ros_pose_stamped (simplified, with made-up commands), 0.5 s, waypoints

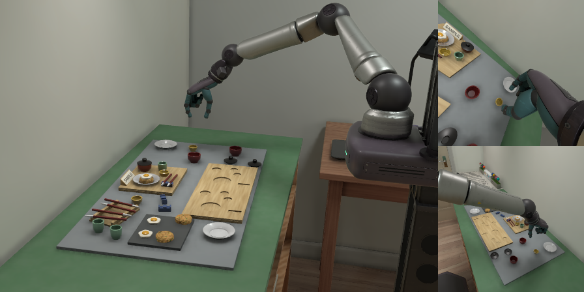R 658 -265 156, 0 1 -100, 99 12 0, 25, tips 15 19 125, 15 74 125, 6 43 74, -10 40 66, -21 39 60. Base. Camera 211 1467 689, 20 -92 -34, -98 -22 3
pose: {position: {x: 0.6582, y: -0.2655, z: 0.1563}, orientation: {x: -0.662, y: -0.750, z: -0.001, w: 0.003}}
gripper: {position: 0.0253}
thumb: {thumb_x: 0.0150, thumb_y: 0.0185, thumb_z: 0.1246}
index: {index_x: 0.0153, index_y: 0.0744, index_z: 0.1252}
middle: {middle_x: 0.0064, middle_y: 0.0433, middle_z: 0.0744}
ring: {ring_x: -0.0099, ring_y: 0.0400, ring_z: 0.0665}
little: {little_x: -0.0208, little_y: 0.0391, little_z: 0.0598}
base: {forward: 0.0000, left: 0.0000, turn_left: 0.000}

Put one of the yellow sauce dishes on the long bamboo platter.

pose: {position: {x: 0.6795, y: -0.2918, z: 0.0580}, orientation: {x: -0.656, y: -0.755, z: 0.000, w: 0.001}}
gripper: {position: 0.0251}
thumb: {thumb_x: 0.0149, thumb_y: 0.0184, thumb_z: 0.1245}
index: {index_x: 0.0152, index_y: 0.0746, index_z: 0.1253}
middle: {middle_x: 0.0064, middle_y: 0.0429, middle_z: 0.0741}
ring: {ring_x: -0.0100, ring_y: 0.0400, ring_z: 0.0667}
little: {little_x: -0.0203, little_y: 0.0388, little_z: 0.0599}
base: {forward: 0.0002, left: 0.0004, turn_left: 0.000}
